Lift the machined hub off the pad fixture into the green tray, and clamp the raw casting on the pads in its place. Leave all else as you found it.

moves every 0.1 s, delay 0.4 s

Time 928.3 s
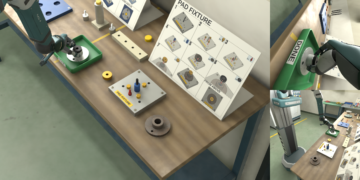C549 R435823584563576517474500597022t516521624i516572625m507545563e400696523

R500498499t500485499i500515499m500499505
R500493499t499487500m500499506
R501485499t499491500i499508500m500500506
R502474498500501501500t499498500i499501500m500500506
R505467495500503502500t500501500m500500505
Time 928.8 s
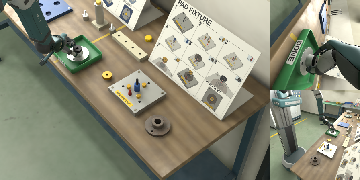C549 R435822584563576517474500597028t516518624i516576626m507545563e400696523

R511461488501506503500m500499504
R519459480501509505500i500499500
R527465471501513507500m500500501
R533475465501516509500
R537486461502518510500
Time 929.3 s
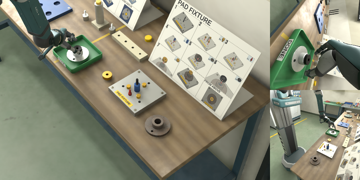C549 R436813583562577516476500597044t515506624i515587625m507544572e400687522

R539492460503519510500
R539496459503520510500
R540496458503520509500
R540496457503520509500
R540496457504521509500
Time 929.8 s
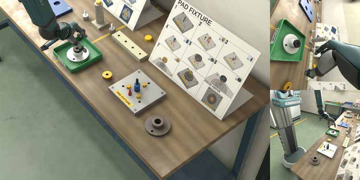C549 R448798568554584504500495600043t516507624i515586625m506544574e407670512

R539497457505521509500
R539497457505521508500
R539498457504520508500
R540499457505521508500
R539501457505521507500
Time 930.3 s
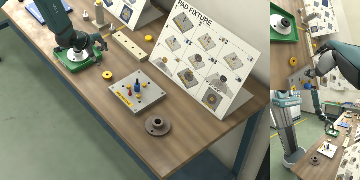C549 R467796547538592493536492593043t516507624i515586625m506544574e418666501

R539503456505521507500
R539505456506521507500
R538507456506521506500
R537509457506520506500
R537511457506520506500
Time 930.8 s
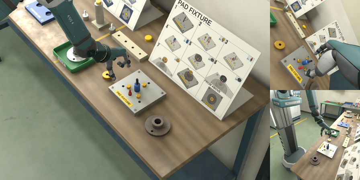C549 R486796526520598491569492572043t516507624i515586625m506544574e428666488

R537511457506519505500
R536512458506518505500
R531511462505516504500
R525508469504513503500
R514504481503508502500
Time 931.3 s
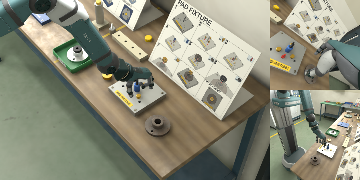C549 R505800505506600497591496542043t516507624i515586625m506544574e438672475

R505501492
hold
hold
R500514500t500505500i500495500
R500528501
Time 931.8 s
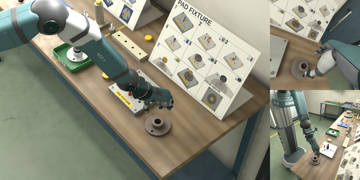C549 R519805489499600505599501517043t516507624i515586625m506544574e443680466

R499534502i500495500
R499529502501501500500t499504500i500495500
R499524501t499504500i500495500
R499520501i500495500
R499515501t500504500i500495500
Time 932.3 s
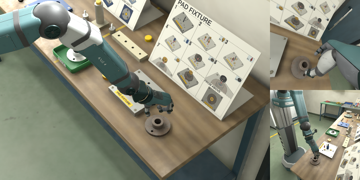C549 R519810489499600505599500516038t516510624i515583625m506544574e444685466

R499511500501501499500t500504500i500495500
R500505500t501504500i500495500
Rt500504500i500495500
Rt500504500i500501500
Rt501507499i501493498
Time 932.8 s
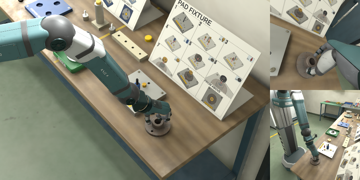C549 R519822489498600506599501516030t515515624i515576625m506544574e446696467

Rt502522495i503477494m500500498
Rt503535488i505463486m500500497
Rt504539486i506461484m500500497
Rt504539485i505461483m500500497
Rm500500497
R500500500501502500500t504539485m500500497
R500500498510513501500i505461483m500500497
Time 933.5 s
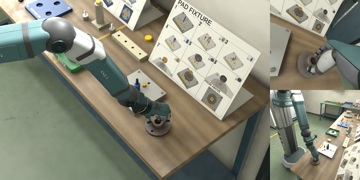C549 R519824489499600507599500515022t515520624i516571625m507544572e446697467

R499501496519525500500
R498501495524530498500t506539485m500500497
R497502495525528496500
R497503496525525494500
R497503496523521492500t511538486m500501498
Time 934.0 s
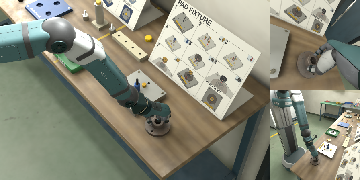C549 R519824489499599512600500507021t514521624i517571625m507544568e446697466

R498502497515513494500
hold
hold
hold
Rt507536487i505464486m500500499
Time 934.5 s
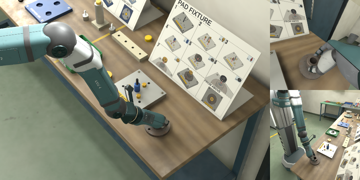C549 R518824489520585549592500461021t511521624i516572625m507544565e447700465

Rt506529491i504470490
Rt505522495i502478494
Rt505517497i501482496
Rt504514498i500485497
Rt504513498i501488498
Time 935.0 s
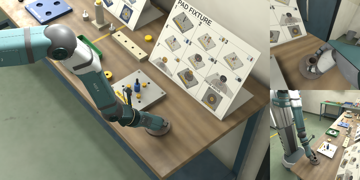C549 R518824489524582552591500458022t515521624i516571625m507545563e447701464

Rt504511498i501490498
Rt504510498i501491498
R500501500t504509498i501491498
R499501500t503508499i500492499
hold
Ri500493499
Rt502507499
Rm500500501
Rt502516497i502483496m500500502
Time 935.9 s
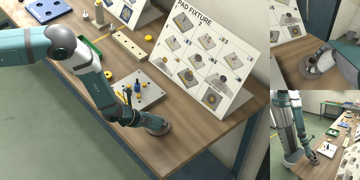C549 R518824489525582552591500458024t516519624i514572626m507545563e447701464

Rt504530492i505470490m500499503
Rt505540485i507460483m500500501
R500500500m500500499
Rt505540484i507459481
R501500500t504540484
R501496500
R500488500
R500476501
R500464503
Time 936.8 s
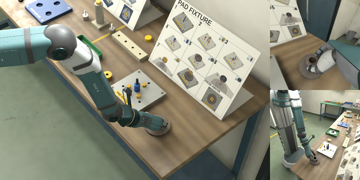C549 R518824489524582552591500458022t516521624i515572625m507545564e447701464

R495458511500498500500
R489458523500495500500
R484465534500493500500
R481475542500492500500
R480482547500491500500
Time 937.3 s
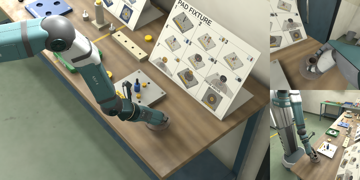C549 R518814490524582552591500458022t515521624i514571625m507545563e446693465

R479485548500491500500
R479485548500491500500
R478487547500491500500
R481493541500492500500
R485504530500494500500
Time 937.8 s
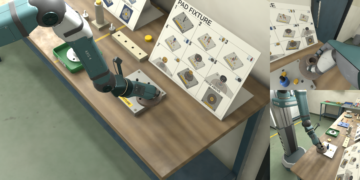C549 R509801508517582555596500470022t515521624i514571625m507545563e441679473

R491508519
R496504508501499500500
hold
hold
hold
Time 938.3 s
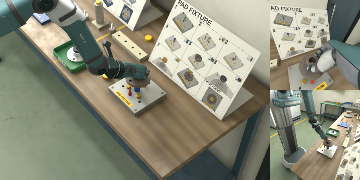C549 R500799528509582556599500484022t515521624i514571625m507545563e436676484

Rt504540484m500500499
hold
R499500500500499500500
R499502501
R499504501499499500500
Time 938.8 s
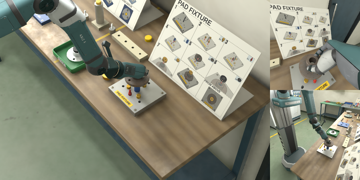C549 R500800529509582557599500484022t515521624i514571625m507545563e435678485

R499504501
R500503500
R500503499
R499504499
R499504499
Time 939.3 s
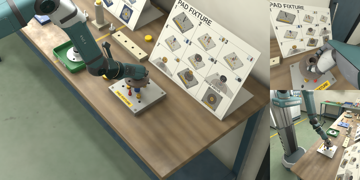C549 R499802530508582556599500485022t515521624i514571625m507545563e436679485

R499503500
R500503499
R499504499t503540484
R500504499
R499504500
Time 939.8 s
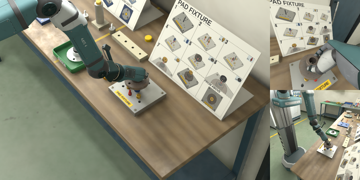C549 R499805530508582556599500485022t515521624i514571625m507545563e436682486

R499503500
R499503499
R500504499
R500504499
R500504499
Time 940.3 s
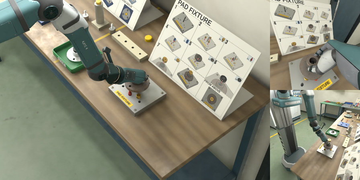C549 R499808530508582556599500485022t512521624i514571625m507545563e437685486

R499503499t508540484
R499504499
R499504499
R500504499
R500503500
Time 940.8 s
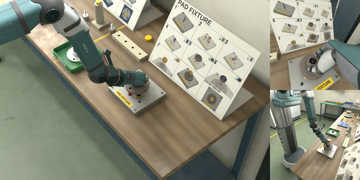C549 R499811530508582556599500485022t512521624i514571625m507545563e437688486

R499503500
R499504499
R499503499
R499502499
hold
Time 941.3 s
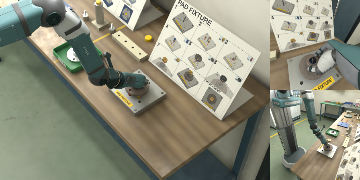C549 R499815530508582556599500485022t513521624i514571625m507545563e438691486

hold
R500502500t503529491i505470490
Rt501509499i502491499
Rt500499500i500501500
Rt500497500i500503500
Rt500494500i500505500m500500501
R500501500t501486499i501514499m500499505
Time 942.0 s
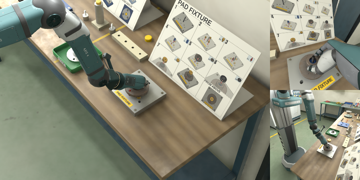C549 R499816530509582556599500485022t514521624i514572625m507545563e438692487

Rt501488500m500499506
R500498500t501494500i501507500m500500506
R500492500i500499500m500500506
R500484500t500502500m500500506
R499474500i500498500
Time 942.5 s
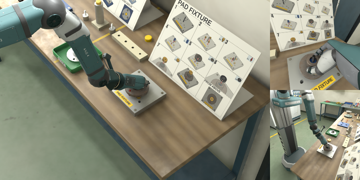C549 R499816530508582556599500485032t514514624i514579626m507544564e438693487

R497467502499498499500
R489465509495492496500
R480468517490485494500
R473481523487480492500
R469494527485478491500
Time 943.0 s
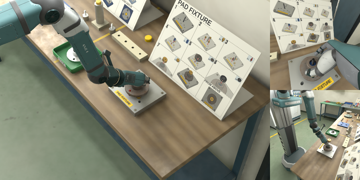C549 R499812530509582556599500485040t515508624i515584625m507544573e437687486

R467501529485476490500
R467502529485476489500
R467502528486476488500
R466502528486476488500
R466502528487476488500
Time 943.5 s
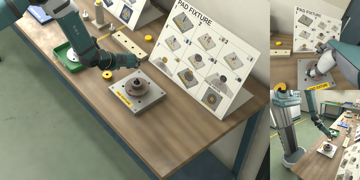C549 R489798537506590543598488512040t515509624i515584625m507544574e431674490

R466503528487476488500
R466503527487476487500
R466503527488476487500
R466503526489476486500
R465503526489476486500
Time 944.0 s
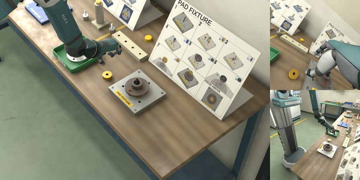C549 R473799550512597522579477556040t515509624i515584625m507544574e423672500

R465504525489476486500
R465504525490476485500
R466503525490476485500
R466503525491477485500
R466503525491477484500
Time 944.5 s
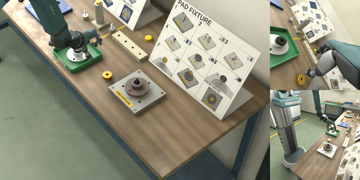C549 R456801563530595510542478588040t515509624i515584625m507544574e414673509

R466504524492477484500
R470503521493480486500
R475503516495484489500
R485502509497491493500
hold
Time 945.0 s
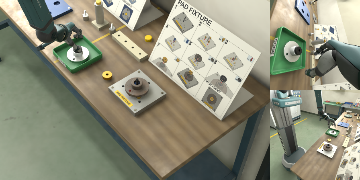C549 R440802575552585511496490599040t515509624i515584625m507544574e403675517

hold
R499499501500500500500
hold
R500502500t500505500i500495500
R504516501500501500500
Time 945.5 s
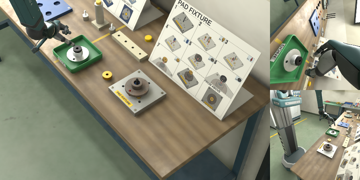C549 R430803582562576518472500596040t515509624i515584625m507544574e397677521

R508530502i500495500
R509534502500502500500t500504500i500495500
R507528502t500503500i500495500
R505520501t500503500i500495500
R503514501t500504500i500495500
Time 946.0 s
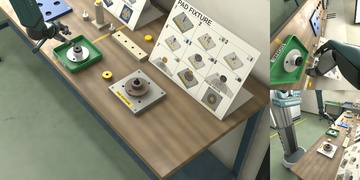C549 R431805583562576518472500596035t515512624i515581625m507544574e397679521

R501507501t500504500i500495500
Rt500504500i500495500
Rt500504500i500495500
Rt500504500i500495500
Rt500501500i500499500
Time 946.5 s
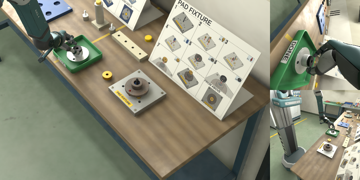C549 R434819584563576517474500597027t515517624i515574625m507544574e400692523

Rt501506499i501494498m500500499
Rt501512498i502488497m500500497
Rt501516497i502485496
Rm500500497
Rt501516496i502485496m500500497
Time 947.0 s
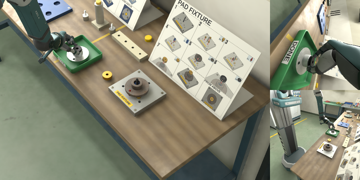C549 R434819584563576517474500597022t515520624i515570626m507544574e400693523

Rm500500497
R500499500m500500497
R500492500t501515497m500500497
R501483499
R505471496500501500500m500500497
R511466491500503500500
